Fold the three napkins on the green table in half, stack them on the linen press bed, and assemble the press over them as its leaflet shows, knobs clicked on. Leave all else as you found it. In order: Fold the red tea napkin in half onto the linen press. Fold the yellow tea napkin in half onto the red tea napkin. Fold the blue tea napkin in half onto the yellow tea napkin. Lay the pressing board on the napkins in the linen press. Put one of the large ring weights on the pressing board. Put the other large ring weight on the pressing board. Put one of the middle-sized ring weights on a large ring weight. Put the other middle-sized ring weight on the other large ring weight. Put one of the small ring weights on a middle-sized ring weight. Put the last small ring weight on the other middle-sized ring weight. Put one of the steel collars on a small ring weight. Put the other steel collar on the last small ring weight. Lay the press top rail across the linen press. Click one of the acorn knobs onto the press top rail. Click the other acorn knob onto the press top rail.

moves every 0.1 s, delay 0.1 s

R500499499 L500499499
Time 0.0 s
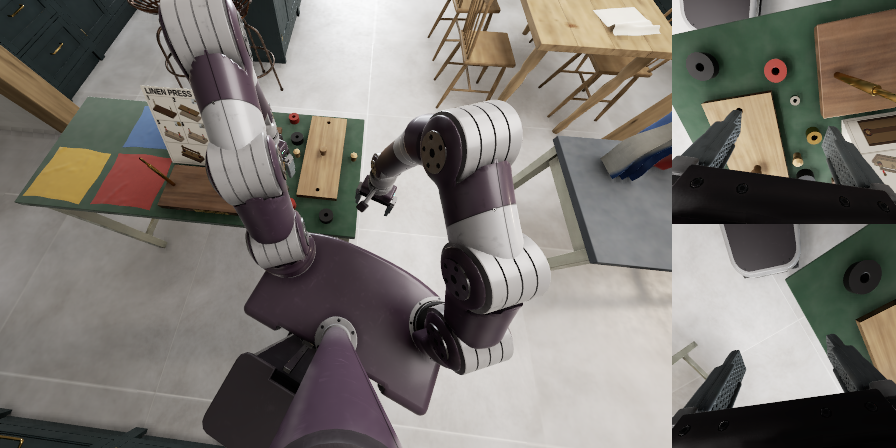C569 R533672334500600500411500546094e543556298 L453665365500600500411500546094e462546331

R501498499500498500500 L502498499500502500500
R501496500500494500494 L505497499500506500494
R501494502500490500500 L509495500500510500500
R501492503500486500496 L511494501500514500496
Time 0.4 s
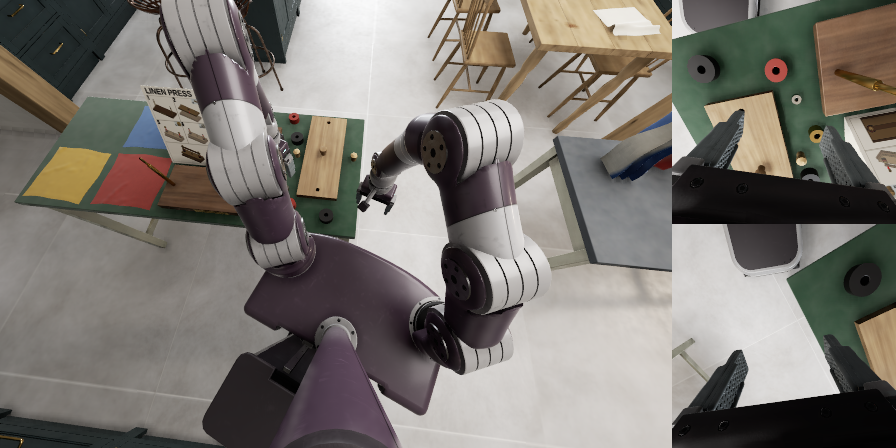C569 R533671334500600500409500541088e543556298 L454664365500600499414500551088e463546331

R501491504500484500500 L512493502500516500500
R501491504500483500496 L513493502501517500496
R501491505500483500500 L513493502501517500500
R502491504500484500496 L513493501500516500496
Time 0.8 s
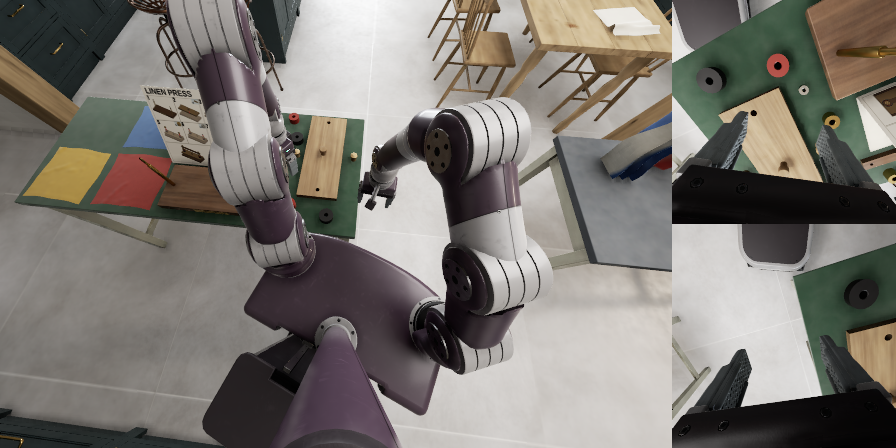C569 R533668336500600500402500519081e543555297 L459662367500600500428500569080e465545330

R502491504500484500500 L513493501500516500500
R501491504500483500496 L512494502500516500496
R501490504500483500500 L512494502500517500500
R501490504500484500496 L513493502500517500496
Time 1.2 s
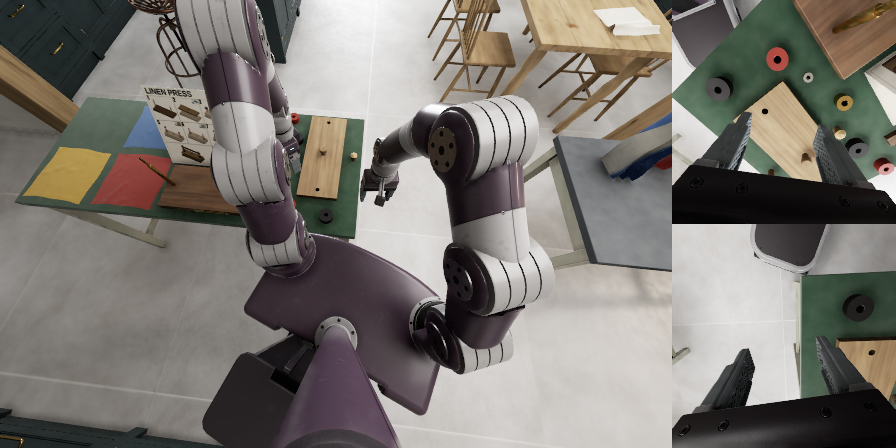C569 R534665339500600500400500494073e544553297 L464659368499600500446500584072e469544329

R501491504500484500500 L513493501500516499500
R501491504500484500496 L513493501500516499496
R501491504500483500500 L513493502500517500500
R501490504501483500496 L513493502500517500496
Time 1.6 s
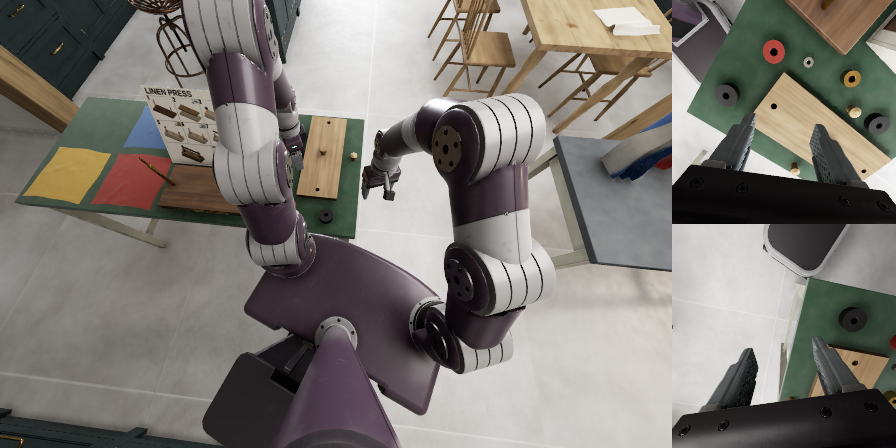C569 R534661341500600500404500471065e545552296 L469657369500600500468500595064e471543328

R502490504500483500500 L513494501500516500500
R502491504500484500496 L512493501501516500496
R501491504500484500500 L513493502501516500500
R501491504500484500496 L512493502500516500496
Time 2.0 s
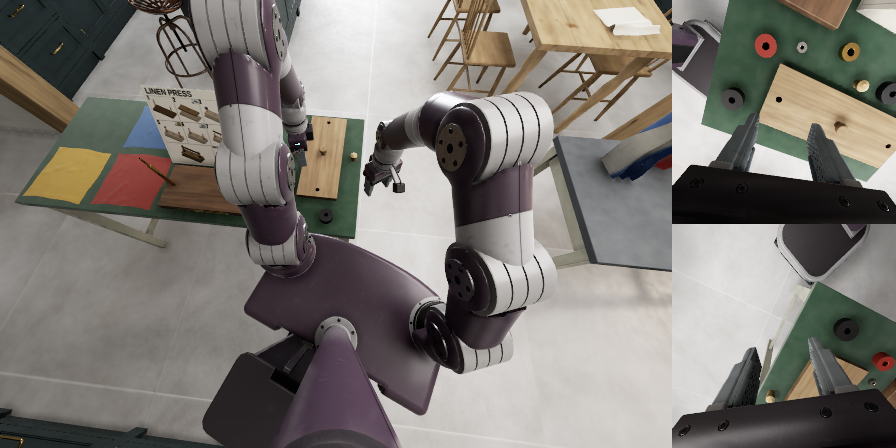C569 R535657343500600500414500449057e545551295 L475654370499600500491500600056e474542327

R501491504500483500500 L513494501500517500500
R501491504500483500496 L513494501500517499496
R501490504500484500500 L513493501500516499500
R502490504500484500496 L512493502500516500496
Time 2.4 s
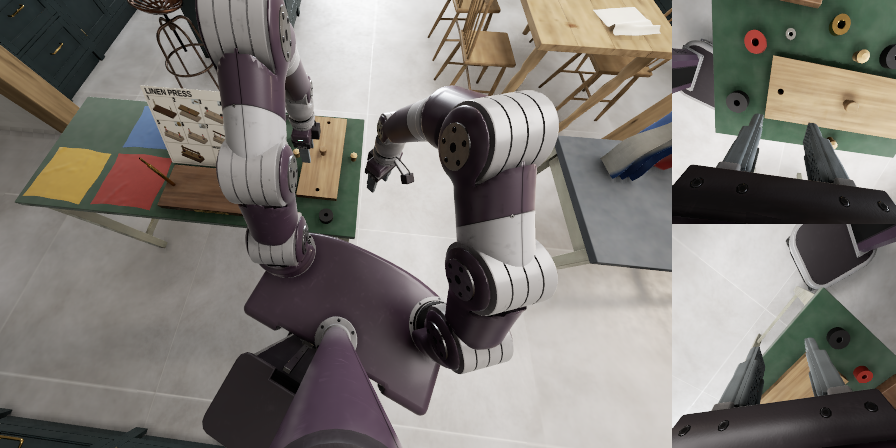C569 R535654345500600500429500429049e546550295 L480652371500600500516500599048e477541326

R501491504500483500500 L513493502500517500500
R501491503500483500500 L513494501500516500500
R501492503500486500500 L511494501500514500500
R501494502501490500500 L508495501500510500500
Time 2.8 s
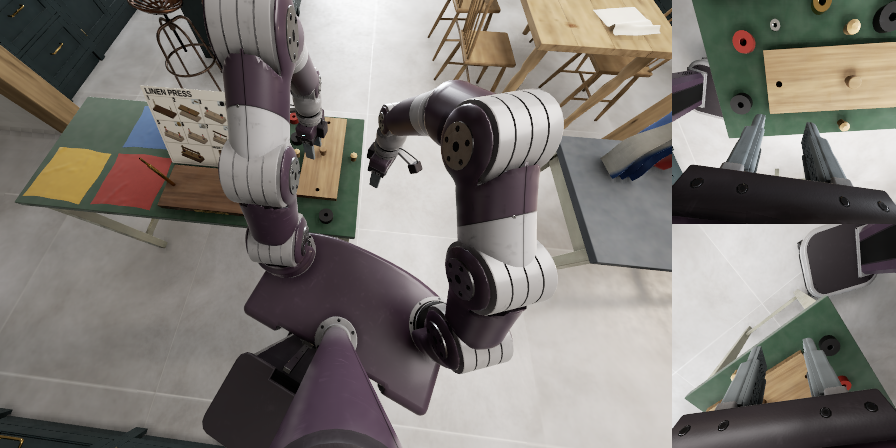C569 R535650347500600500448500414045e546550294 L485650372500600500538500592044e479541326

R501496501501494500500 L505497500500506500500
hold
hold
hold
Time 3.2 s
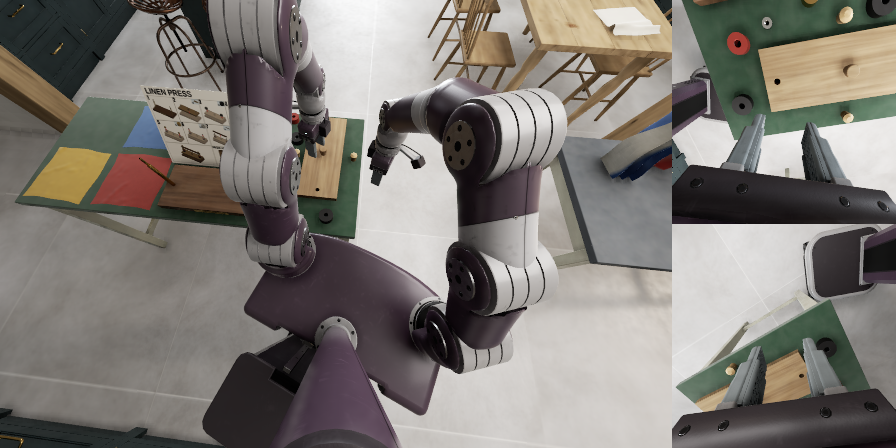C569 R535649348500600500455500411045e546549294 L486649373500600500545500589044e480541326

hold
hold
R501499497 L501498497
hold
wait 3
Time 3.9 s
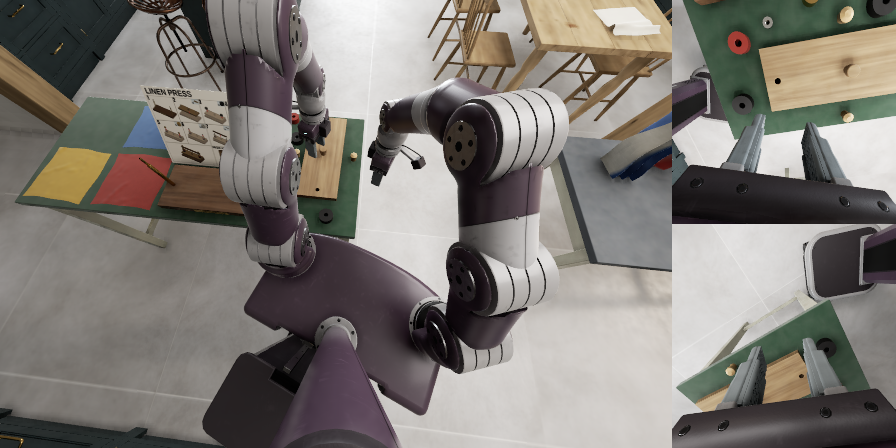C569 R535649348500600500455500411045e547549294 L487649373500600500545500589044e480540325

B500502500
B499506501
B498511503
L498499499 B497517505
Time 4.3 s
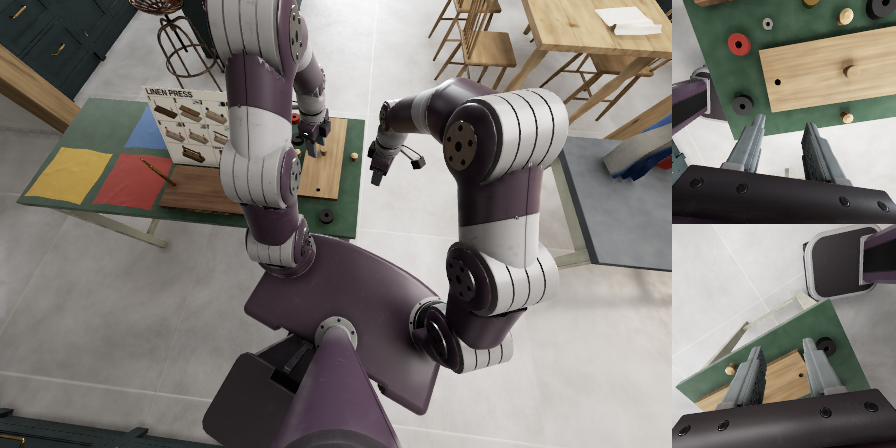C569 R535649348500600500455500411045e546549294 L486649373499600500545500589044e480540325

B496523507
B495529508
B494534509
B493540511
